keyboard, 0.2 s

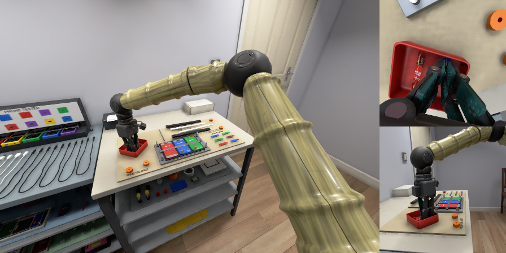R -281 436 546, 0 100 -1, -29 -1 -96, 7. Camera 474, 0 50 87, 100 0 0

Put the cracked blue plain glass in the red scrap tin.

> d1 r24 s1 z2
